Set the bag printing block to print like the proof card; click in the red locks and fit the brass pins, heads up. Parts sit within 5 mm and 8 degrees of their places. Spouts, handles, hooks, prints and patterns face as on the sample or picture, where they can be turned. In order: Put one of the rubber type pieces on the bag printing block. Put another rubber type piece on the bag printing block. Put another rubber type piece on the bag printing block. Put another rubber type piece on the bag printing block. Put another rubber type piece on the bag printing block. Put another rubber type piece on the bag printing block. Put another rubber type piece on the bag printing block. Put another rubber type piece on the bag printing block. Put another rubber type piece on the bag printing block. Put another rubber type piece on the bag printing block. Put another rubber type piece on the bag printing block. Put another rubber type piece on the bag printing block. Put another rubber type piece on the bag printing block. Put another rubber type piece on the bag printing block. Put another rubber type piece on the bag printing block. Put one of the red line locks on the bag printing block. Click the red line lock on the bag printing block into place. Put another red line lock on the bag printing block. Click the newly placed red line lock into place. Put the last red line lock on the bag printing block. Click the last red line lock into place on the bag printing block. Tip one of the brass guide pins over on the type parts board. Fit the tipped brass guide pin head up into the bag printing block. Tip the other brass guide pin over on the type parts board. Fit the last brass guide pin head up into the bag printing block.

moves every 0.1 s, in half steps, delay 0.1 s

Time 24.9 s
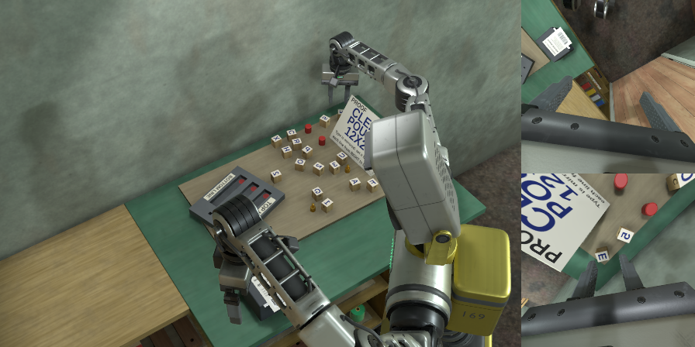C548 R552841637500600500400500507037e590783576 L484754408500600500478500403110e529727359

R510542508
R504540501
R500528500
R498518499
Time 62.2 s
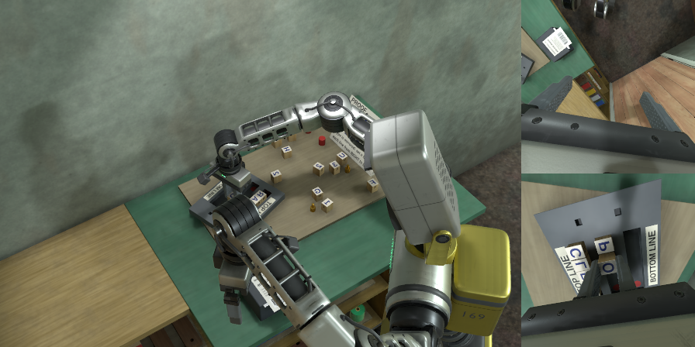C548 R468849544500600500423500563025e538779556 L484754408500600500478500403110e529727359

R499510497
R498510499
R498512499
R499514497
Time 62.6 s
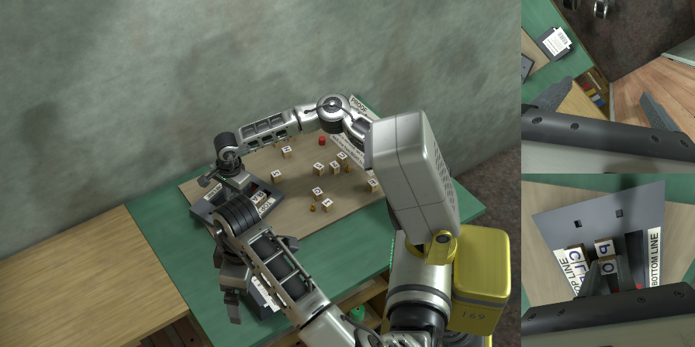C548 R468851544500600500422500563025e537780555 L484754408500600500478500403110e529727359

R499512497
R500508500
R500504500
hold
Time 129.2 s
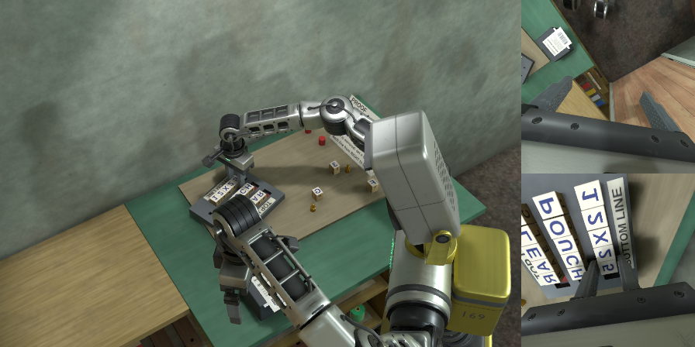C548 R469853564500600500422500563031e540783558 L484754408500600500478500403110e529727359

hold
R500486500
R502472501
R504464501
R509466506500502500500e512476507
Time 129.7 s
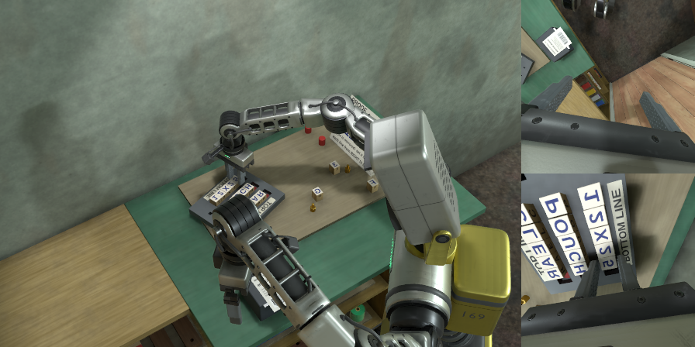C548 R470849564499600500422500563031e541781559 L484754408500600500478500403110e529727359

R529478520500508500500
R553492536498514499500
R579500555498520499500
R596500568500522500500
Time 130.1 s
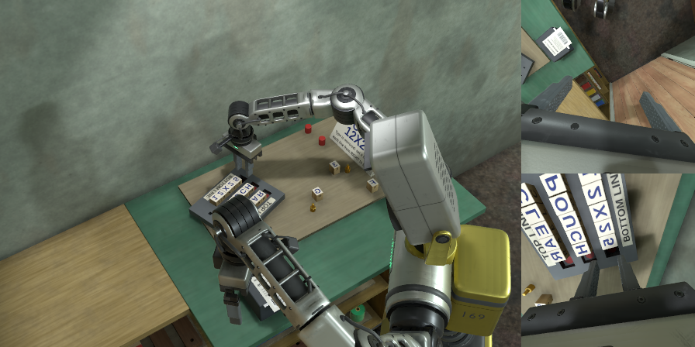C548 R480846572499600499429500570031e551778566 L484754408500600500478500403110e529727359

R604500573500524500500
R605500572501524498500
R607500572501524498500
R605500572500522500500
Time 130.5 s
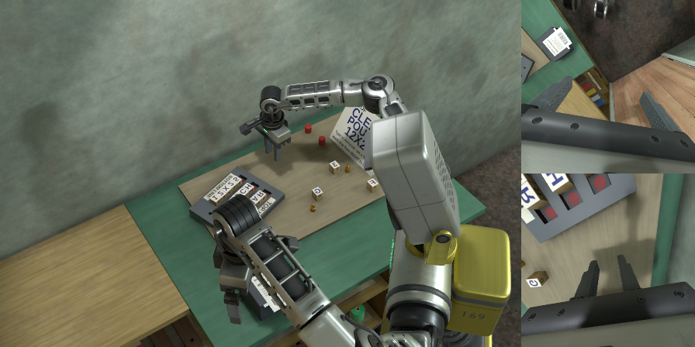C548 R500846585500600500440500580031e567779573 L484754408500600500478500403110e529727359

R607504572500522500500
R604510573501522498500
R599518569501524498500
R590524561500522500500
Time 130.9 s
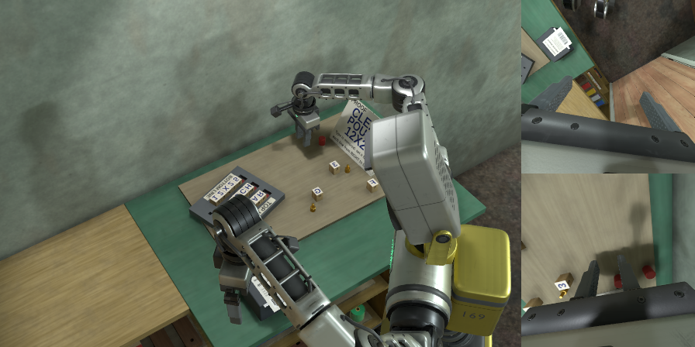C548 R525848602500600500457500590031e591783576 L484754408500600500478500403110e529727359

R568522546500516500500
R542516530501510498500
R520508514
R507504505500502500500
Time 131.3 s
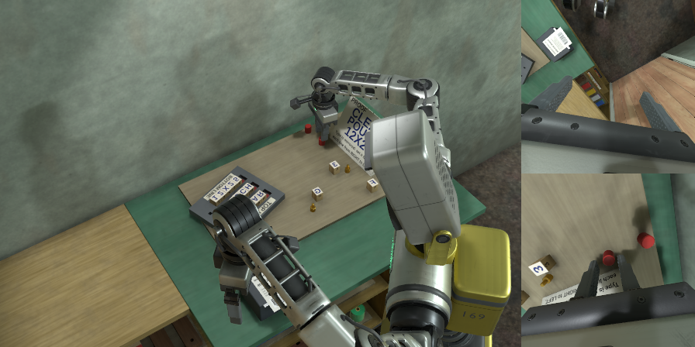C548 R535851609500600500465500594031e598785575 L484754408500600500478500403110e529727359

hold
hold
R498512499
R496524499
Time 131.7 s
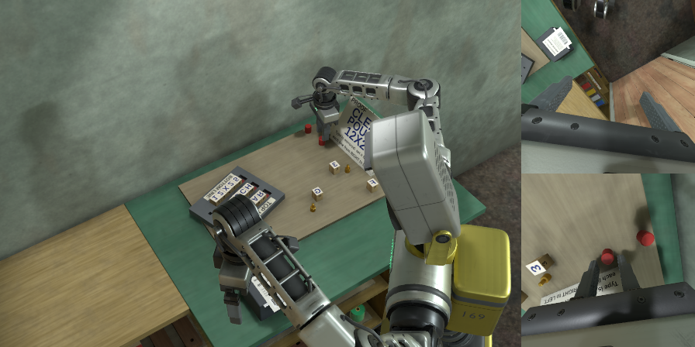C548 R535851609499600500465500594031e598785575 L484754408500600500478500403110e529727359

R498524499
R500516500
R500508500
hold
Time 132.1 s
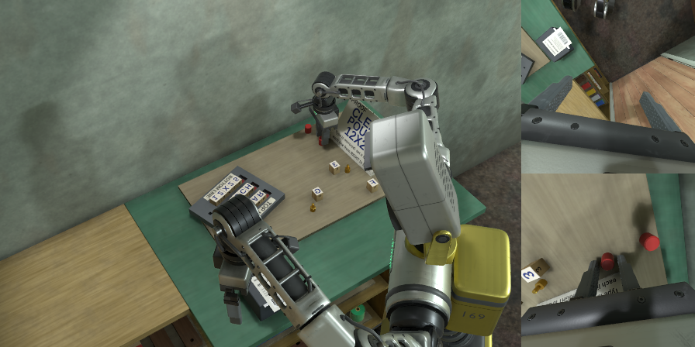C548 R535856609500600500465500594031e597785575 L484754408500600500478500403110e529727359

hold
R501500498500500500469
hold
R500500500
hold
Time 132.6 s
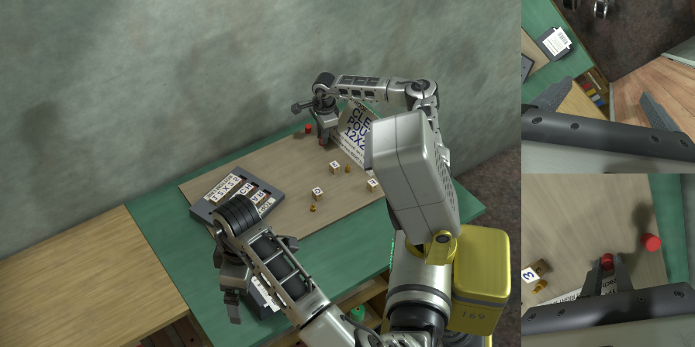C548 R535856609500600500465500594019e597785575 L484754408500600500478500403110e529727359

hold
hold
R499486497
R494472493500498500500
R479456477500492500500
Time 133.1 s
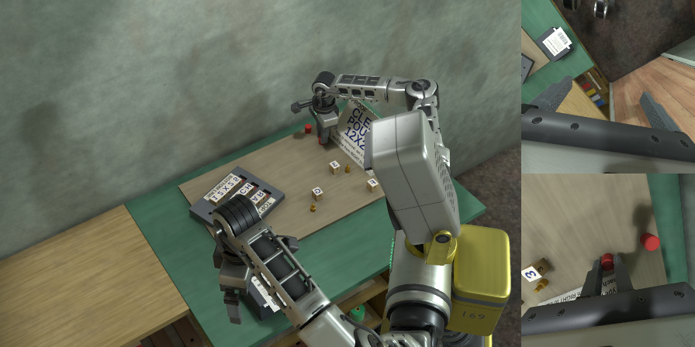C548 R534853609499600500465500594019e597785575 L484754408500600500478500403110e529727359

R465452454501486498500
R442464428501480498500
R429484412498476499500
R422498403498474499500e445480502 Le500500500
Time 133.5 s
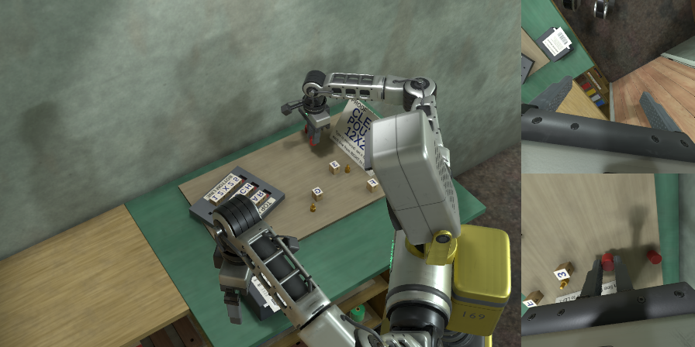C548 R523846595500600500452500588019e592784576 L484754408500600500478500403110e529727359

R421500400500474500500
R419498399499474502500
R421502400497474501500
R420500402500472500500
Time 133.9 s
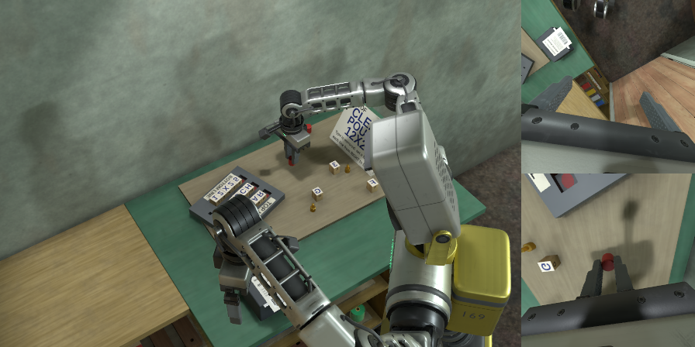C548 R506846573500600500436500577019e577780575 L484754408500600500478500403110e529727359

R425500406500474500500
R437504419499478502500e431486479
R453510440499482502500
R474510468
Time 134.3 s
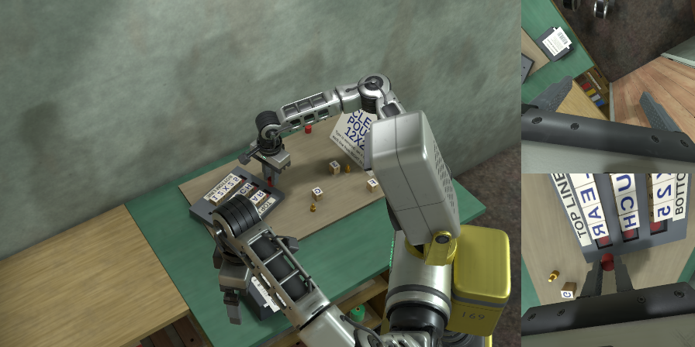C548 R493847556500600501424500565019e562777571 L484754408500600500478500403110e529728359

R490510487498496499500
R498506499
R500504500
hold
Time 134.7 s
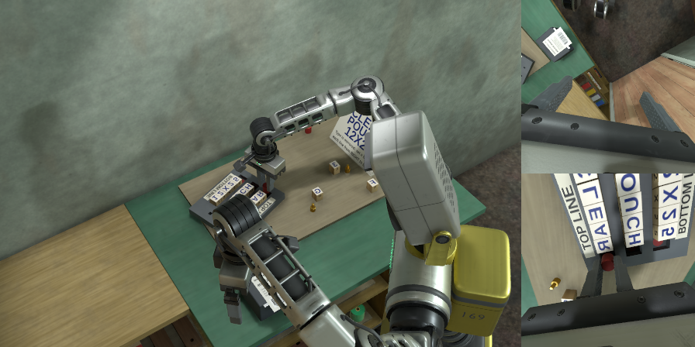C548 R491849555500600500423500563019e560778570 L484754408500600500478500403110e529728359

hold
R499504497
R496508494
R495510496
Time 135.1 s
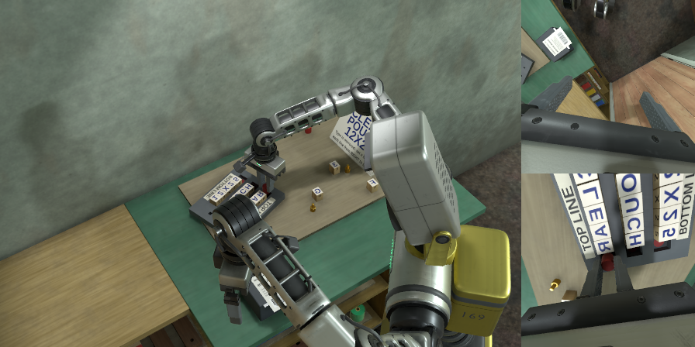C548 R491849554500600500423500564019e559778570 L484754408500600500478500403110e529728359

R496512499
R500514500
R500516500
R500516500
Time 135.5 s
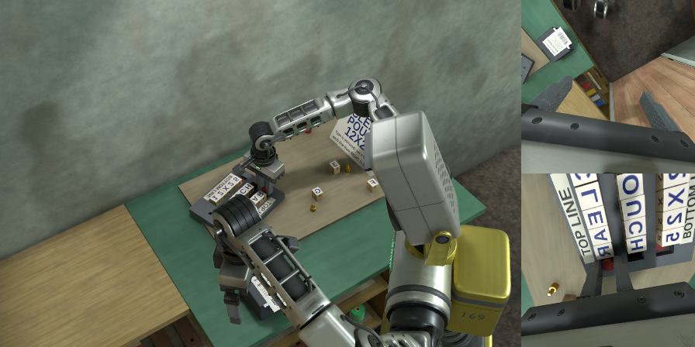C548 R491852554500600500423500564019e559779569 L484754408500600500478500403110e529728359

R500514500
R500512500
R500514500
R500508500500500500500
R500502500
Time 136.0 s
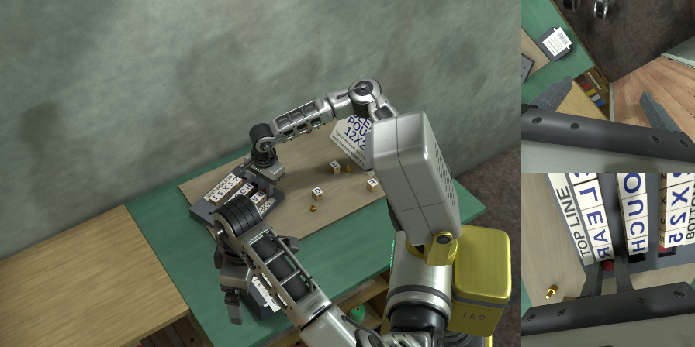C548 R491853554500600500423500564019e558779569 L485754408500600500478500403110e529728359

hold
hold
R500502500
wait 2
R500508500
R500514500
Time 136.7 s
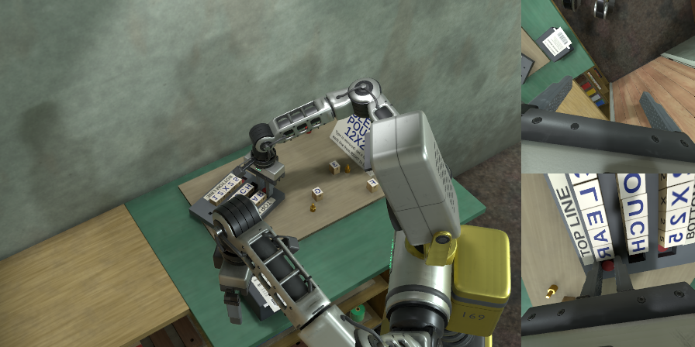C548 R491853554500600500423500564019e559779569 L484754408500600500478500403110e529728359

R500520500
R500524500
R500520500
R500514500
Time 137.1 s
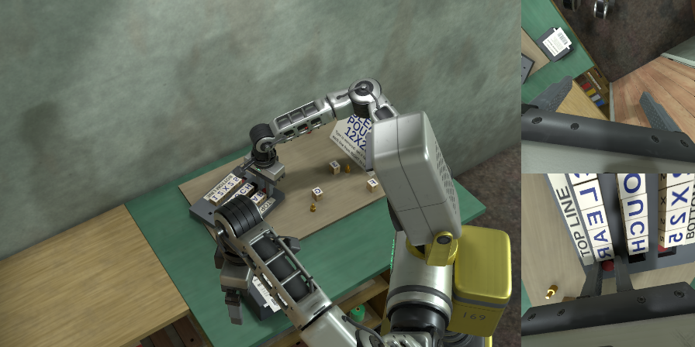C548 R491853554500600500423500564019e558779569 L485754408500600500478500403110e529728359

R500508500
R500504500
R500502500
hold
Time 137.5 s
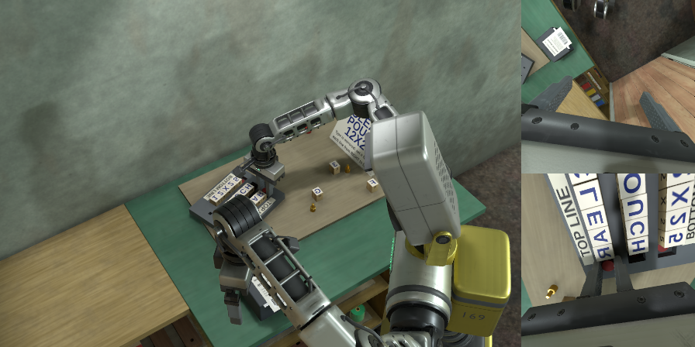C548 R491853554500600500423500564019e559779569 L484754408500600500478500403110e529728359

hold
R500502500500500500510
R500502500500500500507
hold
hold
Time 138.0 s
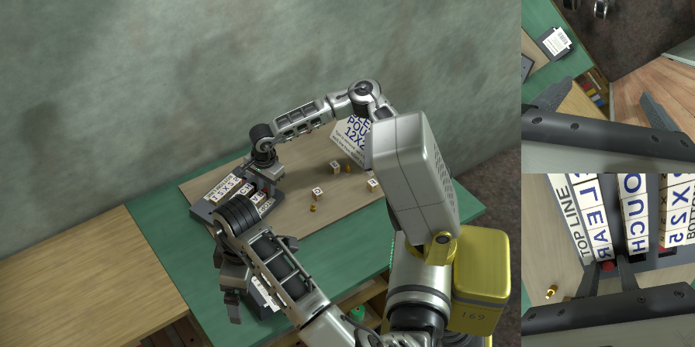C548 R491853554500600500423500564026e559779569 L484754408500600500478500403110e529728359

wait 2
R500490500
R500482500
R502480501
R503484503
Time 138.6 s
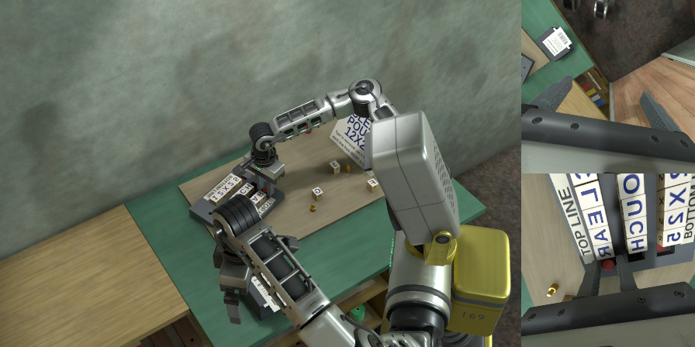C548 R491851554500600500423500564026e559779569 L484754408500600500478500403110e529728359

hold
hold
R500500500
R500500500500500500474
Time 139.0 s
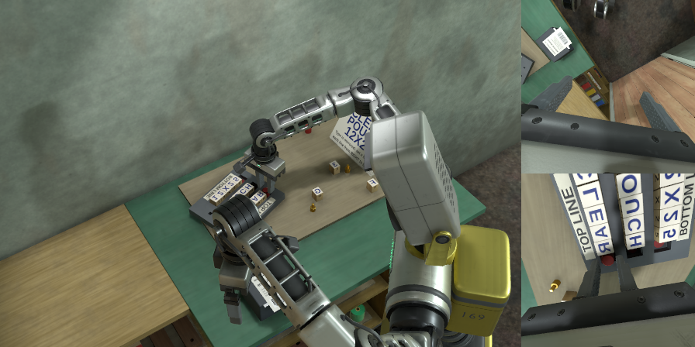C548 R491849554500600500423500564026e560778570 L484754408500600500478500403110e529728359

hold
hold
hold
R500502500
R500508500
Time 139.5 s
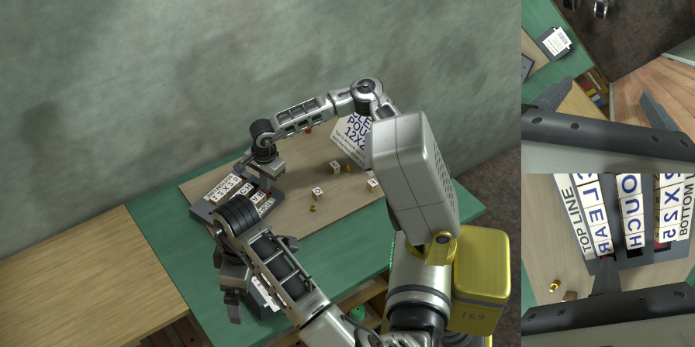C548 R491849554500600500423500564000e560778570 L484754408500600500478500403110e529728359

R500508500
hold
R500502500
hold
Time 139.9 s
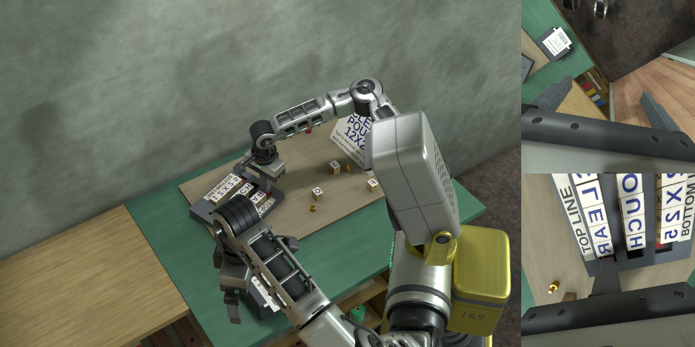C548 R491850554500600500423500564000e560779570 L484754408500600500478500403110e529728359

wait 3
R500504500
R500510500
R500512500
R500516500
R500520500
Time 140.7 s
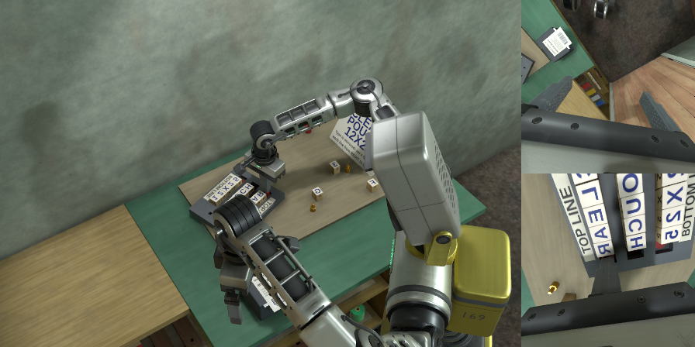C548 R491851554500600500423500564000e559779570 L485754408500600500478500403110e529728359

R502524501
R502530501
R502534501
hold
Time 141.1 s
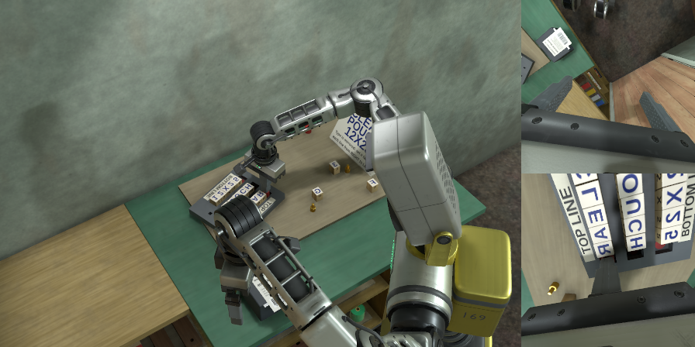C548 R491851554499600500423499564000e559779570 L485754407500600500478500403110e529728359

hold
R502508501
R502488501
R500482500
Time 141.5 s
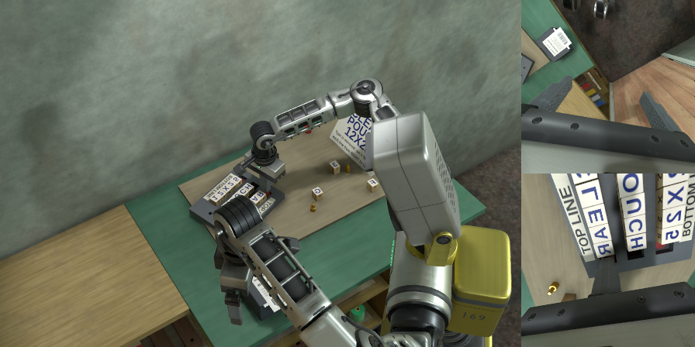C548 R491851554501600500423500564000e560779570 L484754408500600500478500403110e529728359

hold
hold
hold
hold
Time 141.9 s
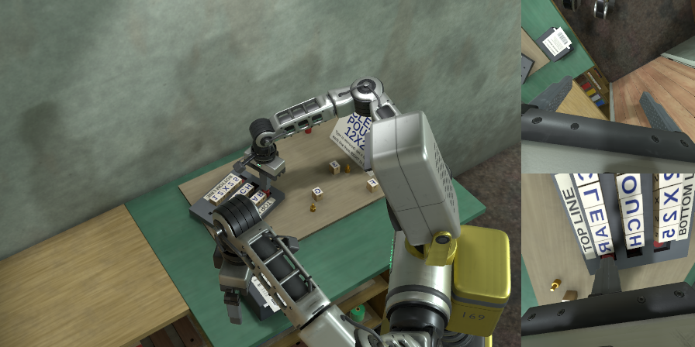C548 R491849554500600500423500564000e560778570 L484754408500600500478500403110e529728359

hold
R509490516500496500531
R518484537500492500500e524492510
R531486568500486500500e542494514
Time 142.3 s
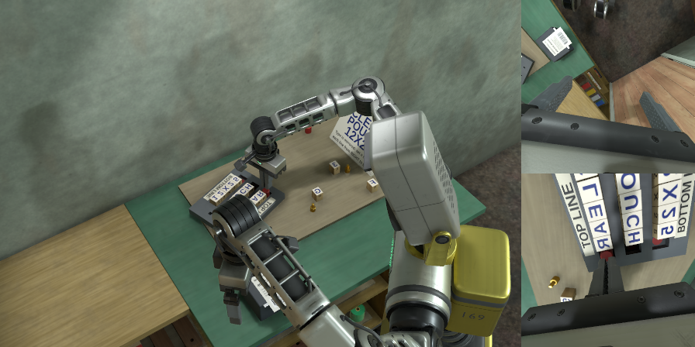C548 R493847558500600500421500561031e562778571 L484754408500600500478500403110e529727359

R545494593500478500500
R555500610500476500500
R557500617500476500500
R558500620500474500500
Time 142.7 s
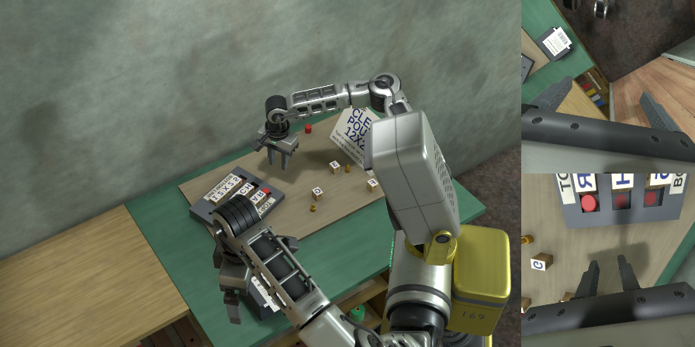C548 R504846580500600500412500548031e575780574 L484754408500600500478500403110e529727359

R558500620500474500500
R558502620502474501500
R558508620502474501500
R556516615501476498500
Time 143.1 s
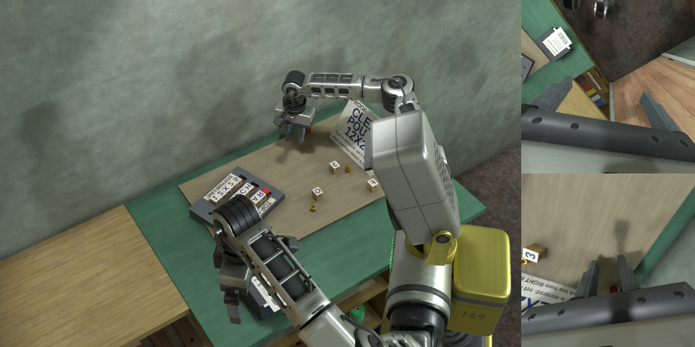C548 R516847606499600500405500530031e581782575 L484754408500600500478500403110e529727359

R549522603501476498500e480502496
R534522576502480501500
R521516549502488501500
R510508523
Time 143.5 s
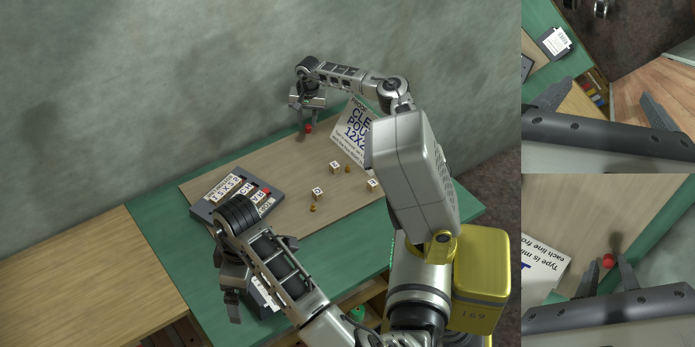C548 R524850622500600500402500518031e578783575 L484754408500600500478500403110e529727359

hold
R498500499502498501500
hold
R500500500500500500500
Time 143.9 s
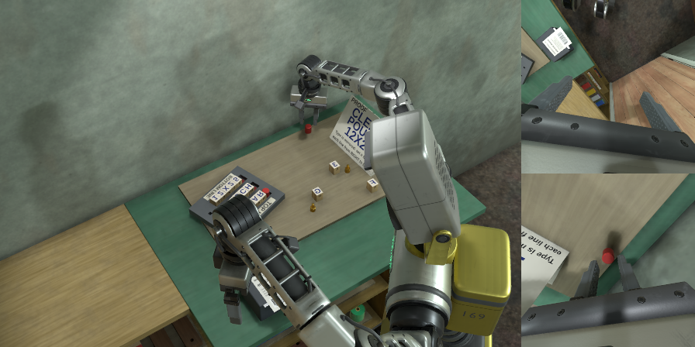C548 R525851623500600500401500516031e577783575 L484754408500600500478500403110e529727359

hold
hold
R498514499
R499526497
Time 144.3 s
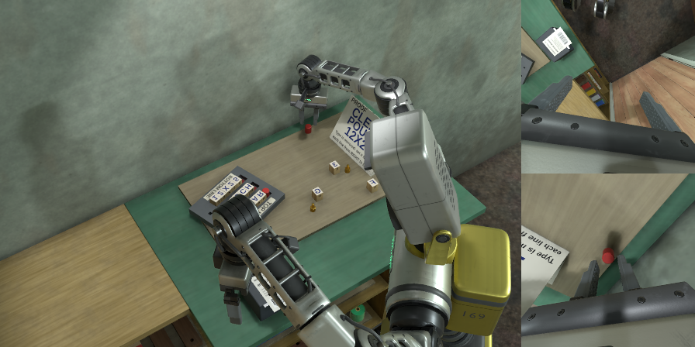C548 R525851624500600500401500517031e577783575 L484754408500600500478500403110e529727359

R501526498
R500518500
hold
hold
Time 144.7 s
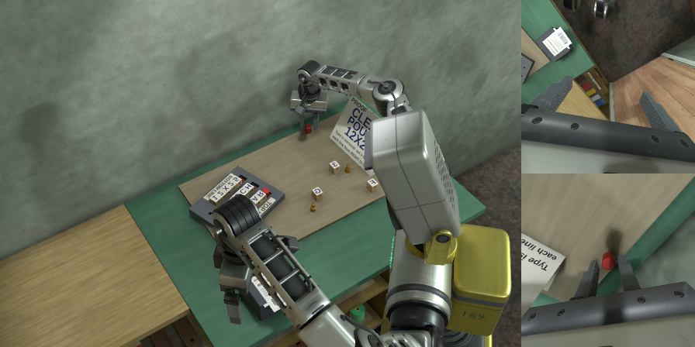C548 R525856623500600500401500517031e576785575 L484754408500600500478500403110e529727359

R500500500
R500500500500500500469
hold
hold
hold
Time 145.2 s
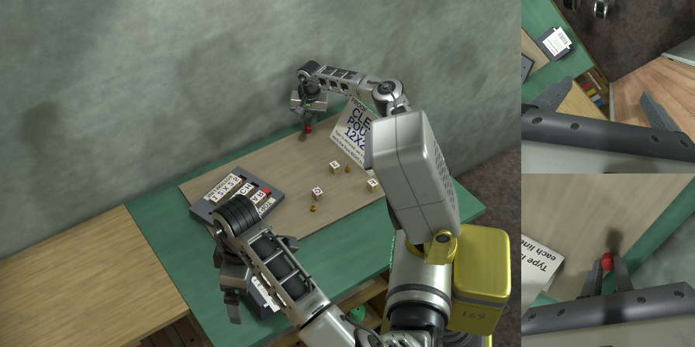C548 R525856623500600500401500517019e576785575 L484754408500600500478500403110e529727359

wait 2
R499486497
R495470491500502500500
R479456470500508500500
R463452447500514500500
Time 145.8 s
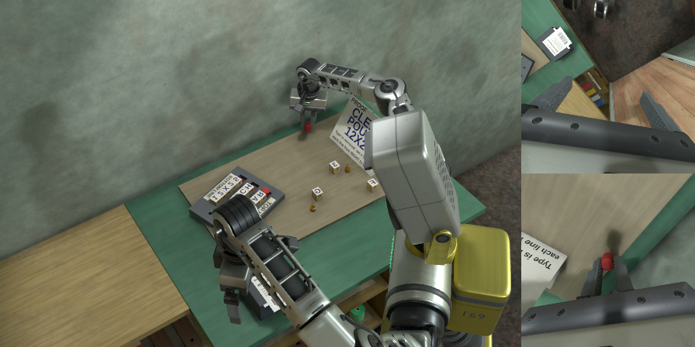C548 R524852622500600500402500518019e577784575 L484754408500600500478500403110e529727359

R445466420500520500500
R433486403500524500500
R425498391498526499500
R423500390498528499500e456486491
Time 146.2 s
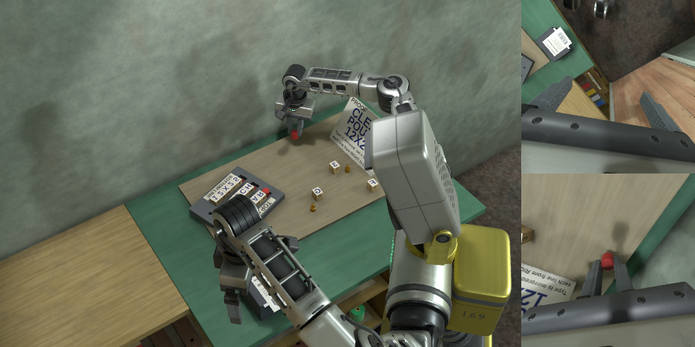C548 R510846601500600501406500535019e576781575 L484754408500600500478500403110e529727359

R423500390500526500500
R425498391500526500500
R425500391499526502500
R428502394497526501500
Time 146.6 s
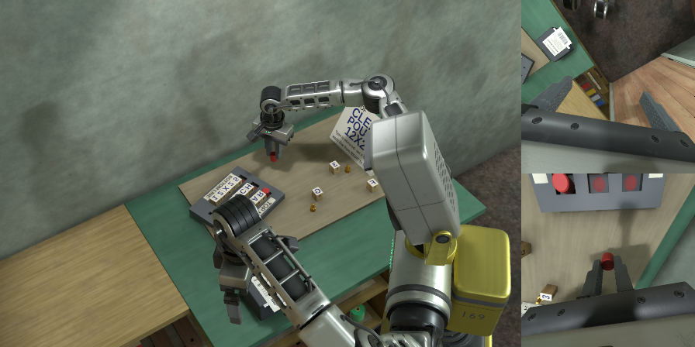C548 R493846578500600501415500552019e564778571 L484754408500600500478500403110e529727359

R438506411498524499500
R454508432500520500500
R474512462e469498486
R489512485499504502500e490496494
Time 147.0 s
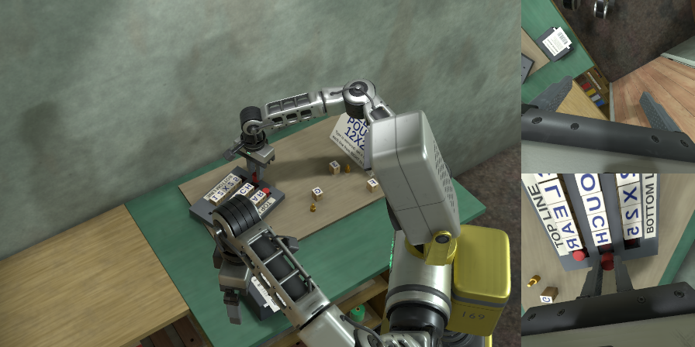C548 R483848563500600501422500563019e553778567 L484754408500600500478500403110e529727359

hold
hold
hold
R497504497
R496508494
